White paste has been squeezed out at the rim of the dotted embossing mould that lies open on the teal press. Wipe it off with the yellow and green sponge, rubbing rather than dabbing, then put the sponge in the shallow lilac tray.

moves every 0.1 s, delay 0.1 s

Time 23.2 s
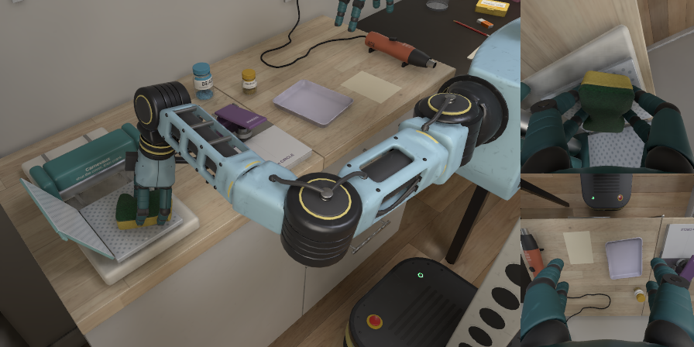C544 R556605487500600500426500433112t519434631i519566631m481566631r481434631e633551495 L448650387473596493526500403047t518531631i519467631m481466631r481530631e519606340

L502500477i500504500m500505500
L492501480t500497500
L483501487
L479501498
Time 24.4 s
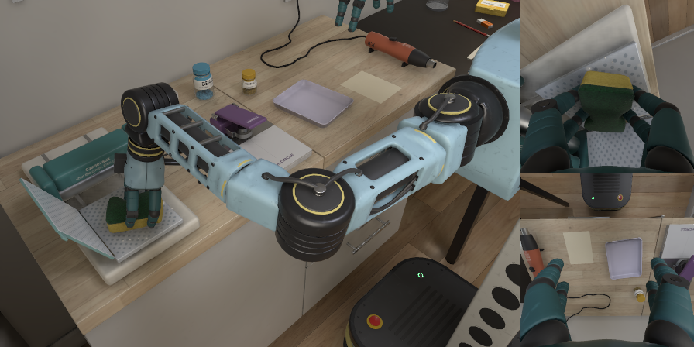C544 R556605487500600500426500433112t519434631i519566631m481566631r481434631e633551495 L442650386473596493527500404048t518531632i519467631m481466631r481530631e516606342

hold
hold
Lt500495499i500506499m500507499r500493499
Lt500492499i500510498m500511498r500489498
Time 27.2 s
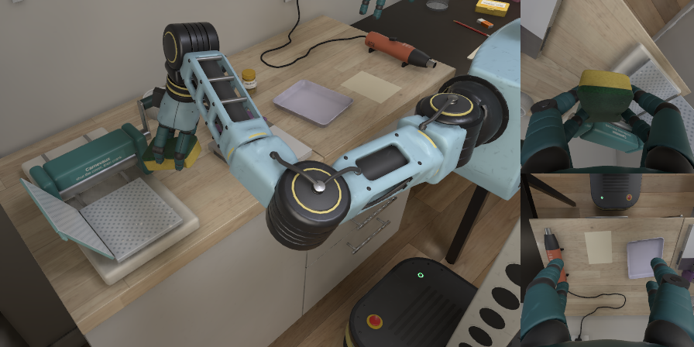C544 R573605502500600500426500433112t519434631i519566631m481566631r481434631e650553505 L460632408473596504484500401048t519531631i519467632m481466631r481528631e514605345

R515500513 L525489528501516500500t500497499i500504499m500504499
R510500507 L518492519501511499500
L511496511
L506498505
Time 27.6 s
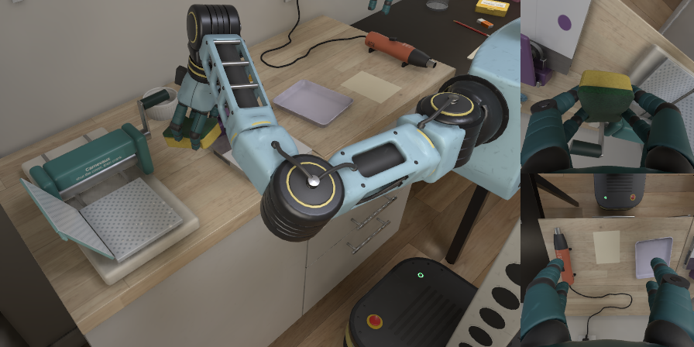C544 R578605507500600500426500433112t519434631i519566631m481566631r481434631e655554508 L468628417474596510466500406048t519531631i519466631m481466631r481529631e513605348

Lt500495499i500508499m500508499r500494499
R502499500 Lt500494500i500509499m500509499r500493499
Li500510499m500510499
Li500507499m500507499
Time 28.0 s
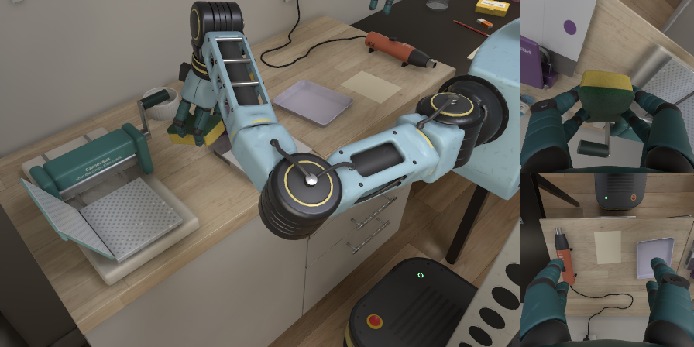C544 R578605507500600500426500433112t519434631i519566631m481566631r481434631e655554508 L469628419475596510464501407046t519530631i519468631m481467631r481527631e512605349

Lt500496499i500505499m500505499r500496499
R502500500 Lt500497499r500497499
R503499500 Li500504499m500503499r500498499
Lt500498500i500504500m500503500
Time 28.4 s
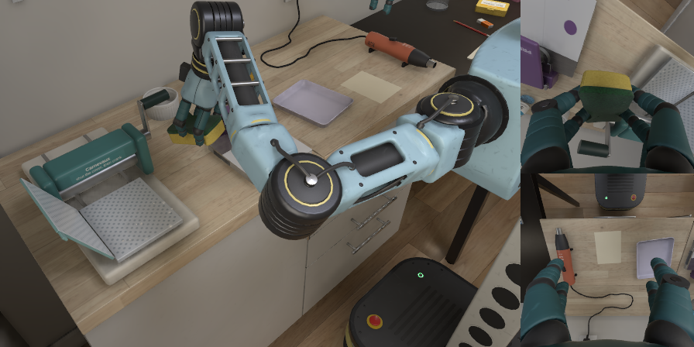C544 R578605507500600500426500433112t519434631i519566631m481566631r481434631e655554508 L469628419475596510464501407045t519530631i519468631m481468631r481527631e512605349

Li500503500r500498500
Lr500498500
R502500500
hold
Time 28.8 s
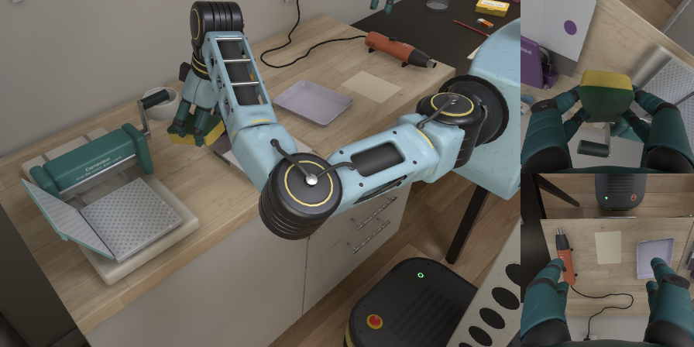C544 R579605507500600500426500433112t519434631i519566631m481566631r481434631e655554508 L469628419475596510464501407048t519531631i519467632m481466631r481528631e512605349

Lm500504500
L501500498
L498503490499502501500
L494508479499503502500m500505499
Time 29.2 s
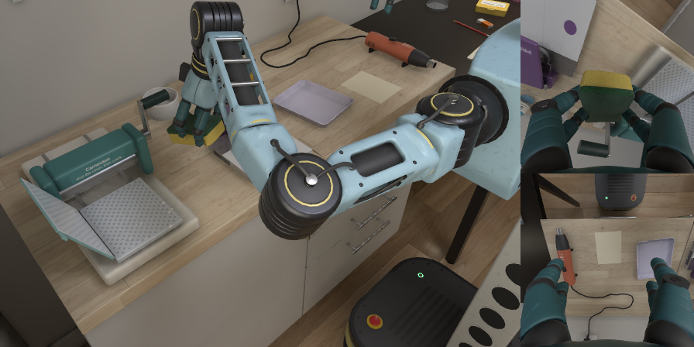C544 R579605507500600500426500433112t519434631i519566631m481566631r481434631e656554508 L469628418475596510464501407048t519531631i519467632m481465632r481529631e513605348

L489513467498504502500i500505499m500506499
L486517458498505503500r500496499
L483521449498506503500
L482523445498507504500r500497499
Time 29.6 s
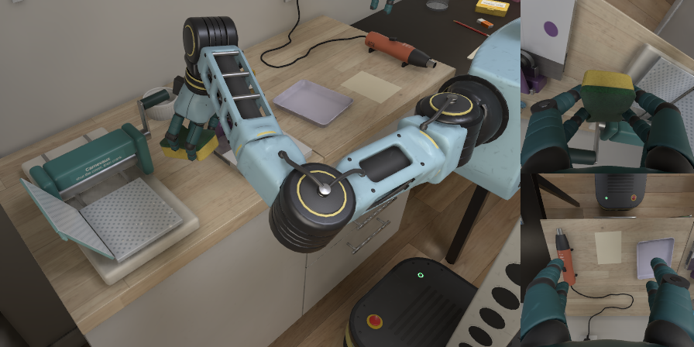C544 R579605507500600500426500433112t519434631i519566631m481566631r481434631e656554508 L465632410474596510460499408048t519531631i519467631m481466631r481529631e517605342

L482526447498506503500e528501472
L484527454498505503500m500504500r500498500
L487528465
L490527475r500497500
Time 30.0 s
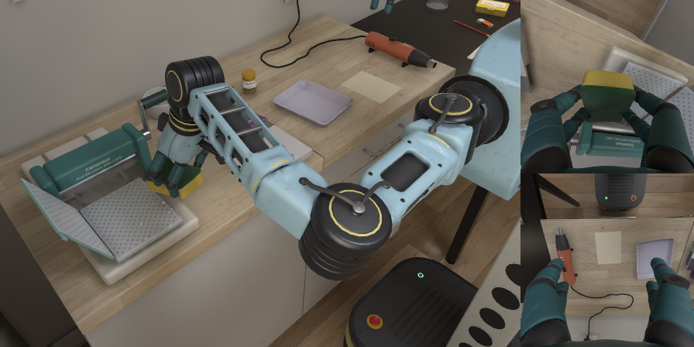C544 R579605507500600500426500433112t519434631i519566631m481566631r481434631e656554508 L459640394471595511454496411048t519531631i519467631m481466631r481529631e525604333

L493521485m500506499
L496515491t500496499i500506499r500495499
L499509495
L499505498
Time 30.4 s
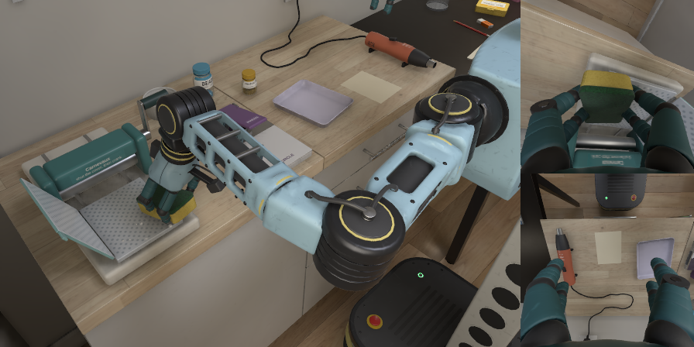C544 R579605507500600500426500433112t519434631i519566631m481566631r481434631e655554508 L456648388471595510453495412048t519531631i519467631m481466631r481529631e528604331

L496503500i500505500r500497500
L492503501t500497500i500504500m500505500
L492503499m500504500
L494502495
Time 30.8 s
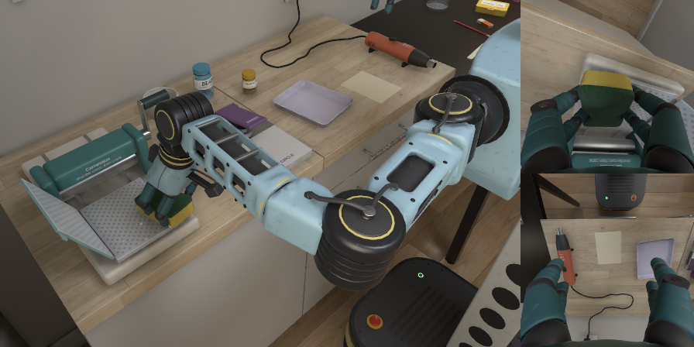C544 R579605507500600500426500433112t519434631i519566631m481566631r481434631e655554508 L454649388470595510453495412048t519531631i519467632m481466631r481529631e527604331

L499502489
L503502485i500506499m500506499r500496499
L505502485
L505501489
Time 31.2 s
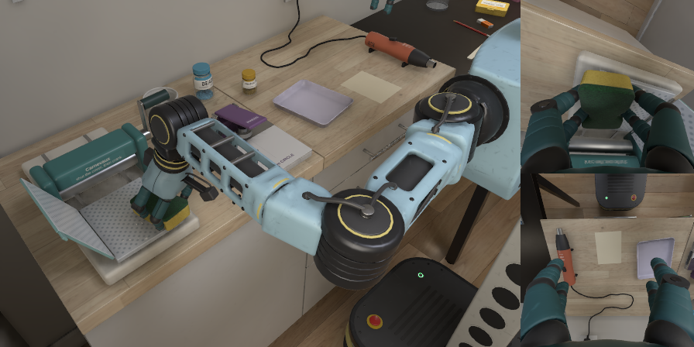C544 R579605507500600500426500433112t519434631i519566631m481566631r481434631e655554508 L453650385470595511453495412048t519531631i519467632m481465631r481528631e529604330

L500501495
L493500501m500506500r500497500
L487500505i500505500
L483500505r500498500
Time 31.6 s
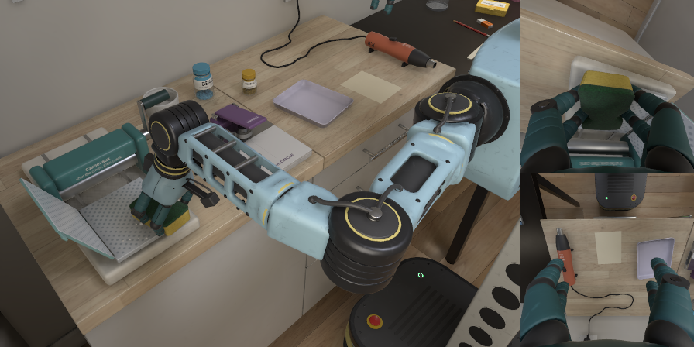C544 R579605507500600500426500433112t519434631i519566631m481566631r481434631e655554508 L453650383470595511453495412048t519531631i519467631m481465631r481528631e528604331

L485501499m500505500
L490501492
L497500485
L503500480i500506499m500506500
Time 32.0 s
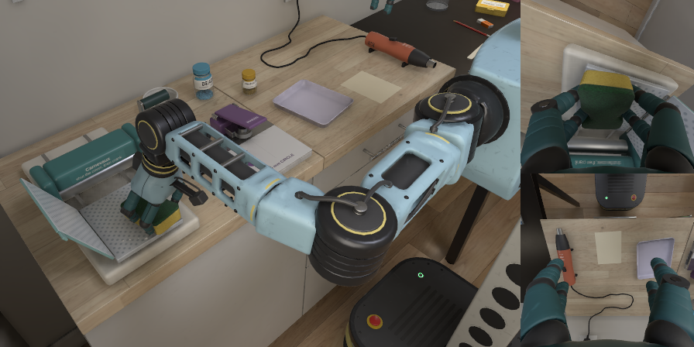C544 R579605507500600500426500433112t519434631i519566631m481566631r481434631e655554508 L449650383471595511453495412050t519531631i519465632m481465631r481529631e527604332

L505501481t500495499i500509498m500509499r500494499
L504501485
L498501494i500508499
L492500501t500496499i500506499m500507499r500496499
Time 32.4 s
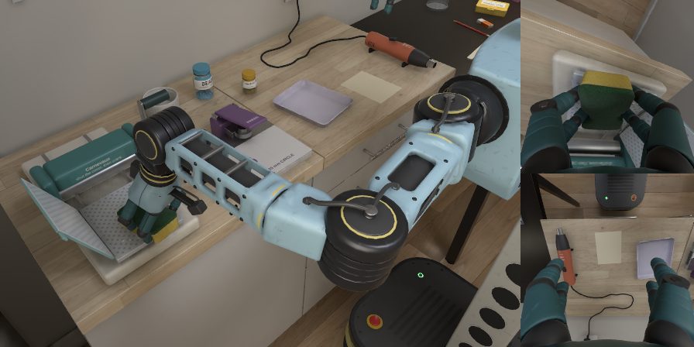C544 R579605507500600500426500433112t519434631i519566631m481566631r481434631e655554508 L449650379470595511453495412047t519530631i519467631m481465631r481528631e529604330

L486500506t500497500i500505500m500506500r500497500
L483501505i500504500m500505500r500498500
L485501500500500500500t500498500
L491501493501500499500m500505500r500498500
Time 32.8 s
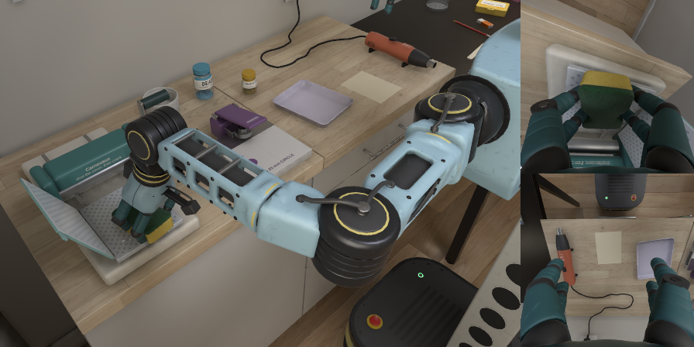C544 R579605507500600500426500433112t519434631i519566631m481566631r481434631e655554508 L446650379470595510453495412047t519530631i519467631m481466631r481528631e526604332

L498501486
L504501482501500499500i500504500m500505500e506502494
L507501483501500498500r500498500
L506501487501500498500
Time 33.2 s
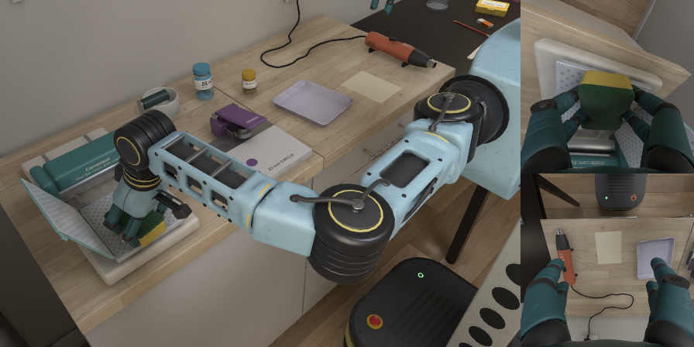C544 R579605507500600500426500433112t519434631i519566631m481566631r481434631e655554508 L444650377471595512453497412048t519531631i519466632m481465631r481528631e526604333

L501501496501500498500i500505499
L496501503501500498500
L495501505
hold
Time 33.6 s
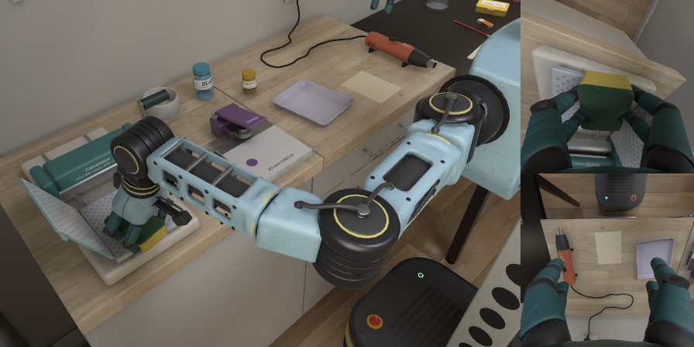C544 R579605507500600500426500433112t519434631i519566631m481566631r481434631e655554508 L444650374473595513453499412048t519531631i519466632m481464632r481528631e527605332

hold
Li500505499m500506499r500497499
hold
hold
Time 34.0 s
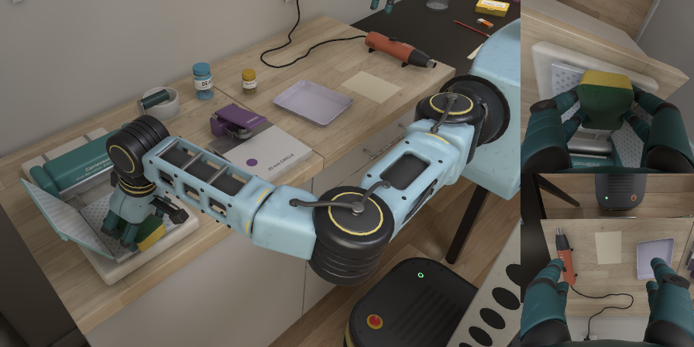C544 R579605507500600500426500433112t519434631i519566631m481566631r481434631e655554508 L443650375474596514453500412048t519531631i519466631m481465631r481529631e525605333

Lt500496500i500506500m500507500r500496500
Lr500495500
Lt500496499
Lr500496499
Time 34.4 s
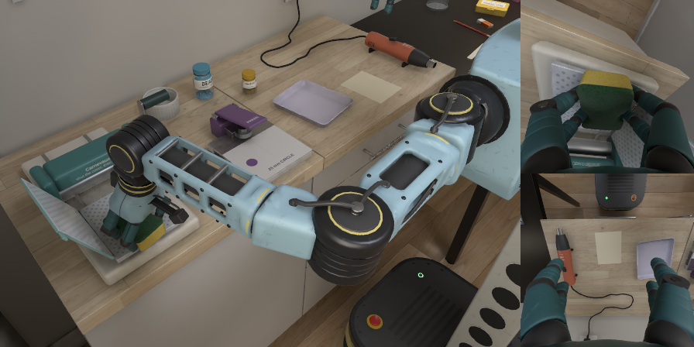C544 R579605507500600500426500433112t519434631i519566631m481566631r481434631e655554508 L443650375474596514453500412047t519530632i519467631m481465631r481528631e525605333

Lt500497499i500505499m500506499r500497499
Lr500498500
L501500501t500498500m500505500
L502492502i500504500
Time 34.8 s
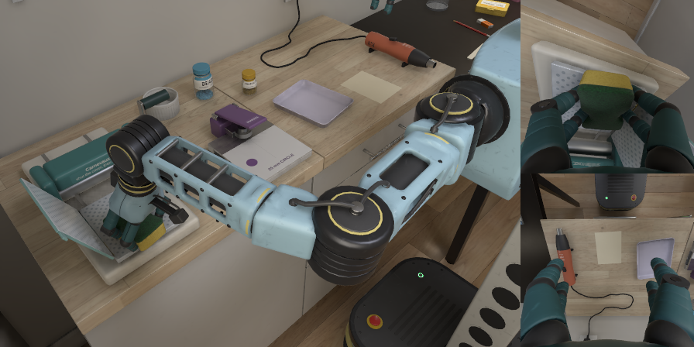C544 R579605507500600500426500433112t519434631i519566631m481566631r481434631e655554508 L443650375474596514453500412047t519530631i519467631m481466631r481528631e525605333

L504481504m500505500
L511471512500502500500t500496499i500505499m500507499r500495499
L520464523500503500500t500495499i500508499m500508499r500494499
L530461534500505500500
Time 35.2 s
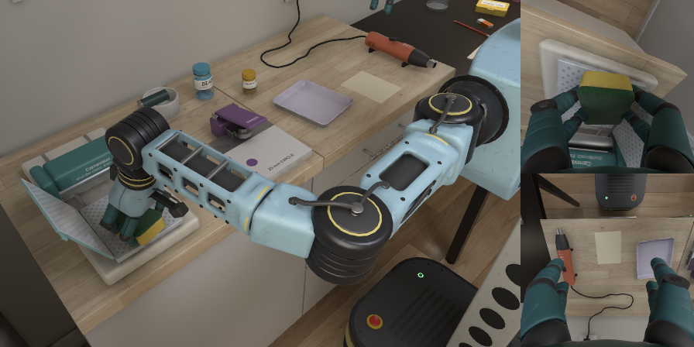C544 R579605507500600500426500433112t519434631i519566631m481566631r481434631e655554508 L444646376474596514452500412048t519531631i519467632m481465631r481529631e525605333

L538462542500506500500i500506499m500506499
L543464548500507500500i500505499r500496499
L545465551500507499500t500497500m500504500r500497500
L546466552500507499500i500504500
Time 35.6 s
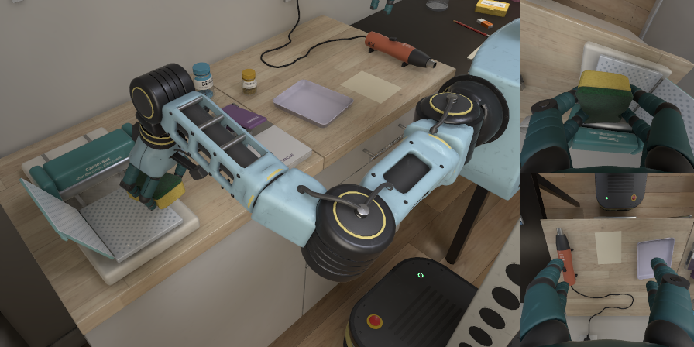C544 R579605507500600500426500433112t519434631i519566631m481566631r481434631e656554508 L454635388474595515448499415046t519530631i519468631m481467631r481528631e525604333

L546467552500507499500r500498500
L547472554500508499500t500497500i500503500
L547479556500508499500m500504499
L547487558500508499500
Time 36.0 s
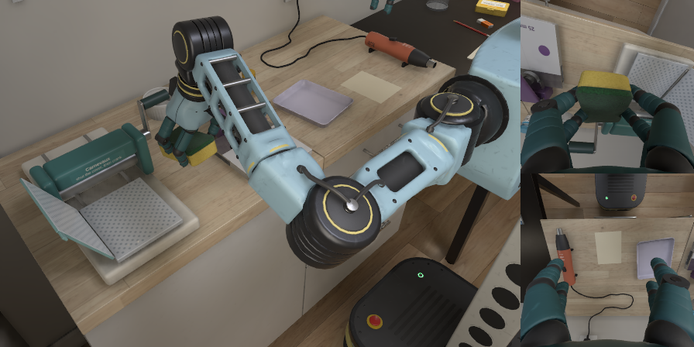C544 R579605507500600500426500433112t519434631i519566631m481566631r481434631e655554508 L468625404476596516441499419048t519531631i519467632m481466632r481529632e521604338

L547493560500508499500
L548497561500508499500
L548498562501508499500e475497541
L548500561501507499500i500505499e476496545
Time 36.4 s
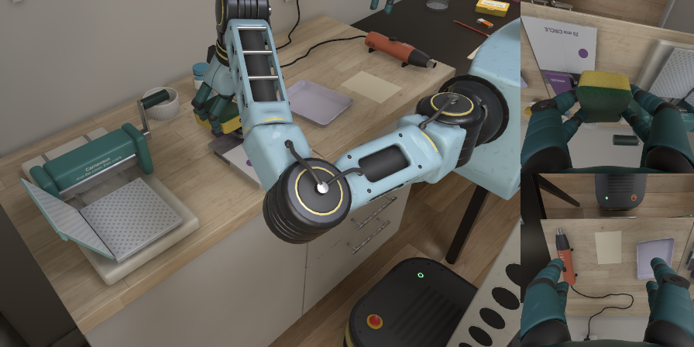C544 R579605507500600500426500433112t519434631i519566631m481566631r481434631e655554508 L484621425478596518434499425049t519531631i519466632m481465631r481529632e511604350

L548501561501507500500e478493548
L548506560500508500500e479497553
L547511560500508500500e482498554
L546519559501508499500
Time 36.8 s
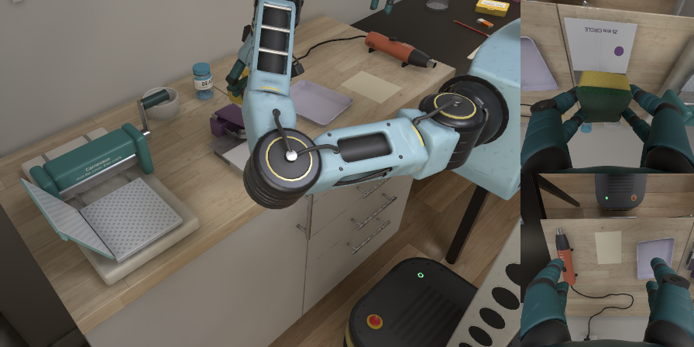C544 R579605507500600500426500433112t519434631i519566631m481566631r481434631e655555508 L497622441479596519429499429048t519531632i519467631m481465631r481529632e506602362

L544526557501508499500
L543530556501507499500
L543532556501507499500
L543533555501508499500
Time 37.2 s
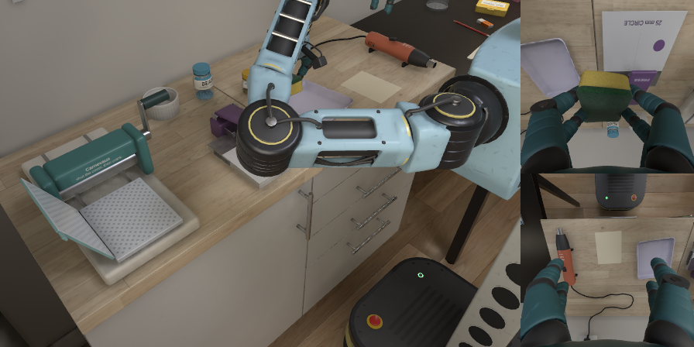C544 R579605507500600500426500433112t519434631i519566631m481566631r481434631e655554508 L512630461481596520424499436048t519531632i519467631m481465631r481529632e502604383

L543533555501508500500
L541533551501507500500
L537531547501506500500
L531528538501505500500
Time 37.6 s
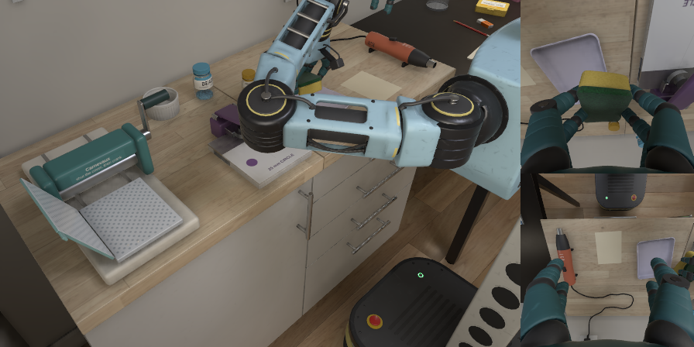C544 R579605507500600500426500433112t519434631i519566631m481566631r481434631e656554508 L523639476483596522419499441048t519531632i519467631m481465631r481529632e503606397

L524525529501504500500
L516518518501503500500
L509511510
hold
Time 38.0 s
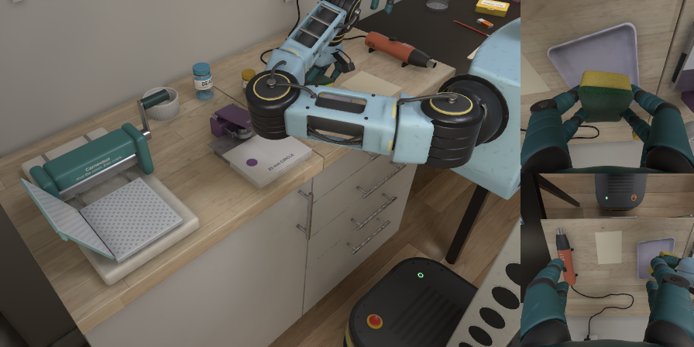C544 R579605507500600500426500433112t519434631i519566631m481566631r481434631e656554508 L532647486484596522417499445048t519531632i519467631m481465631r481529632e506609408

hold
hold
hold
hold
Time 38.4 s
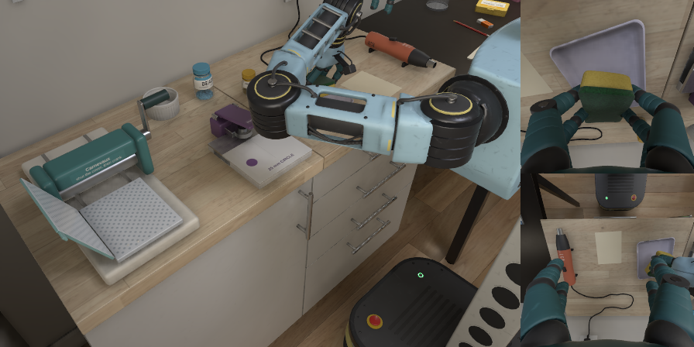C544 R579605507500600500426500433112t519434631i519566631m481566631r481434631e656554508 L533649487484596523416499446048t519531632i519467631m481465631r481529632e506610409

hold
L500500498
hold
hold
